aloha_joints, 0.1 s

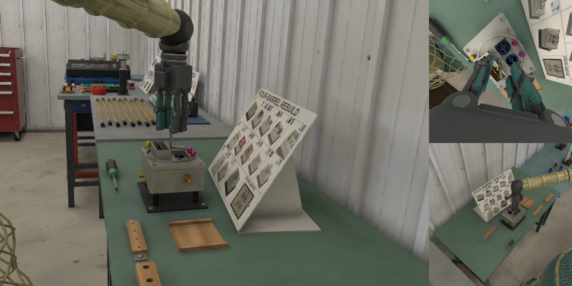R joints 114 18 73 100 -69 -79 9, 680 97 192, 0 -1 -100, 92 -38 0, 36. Torso joints 587. Base. Camera 1010 -857 413, -21 94 -26, 97 24 6
[1.986, 0.320, 1.283, 1.748, -1.202, -1.375, 0.152, 0.32, 0.587, 0.000, 0.000, 0.000]

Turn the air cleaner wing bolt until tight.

[1.950, 0.327, 1.326, 1.747, -1.232, -1.410, -0.244, 0.32, 0.587, 0.000, 0.000, 0.000]
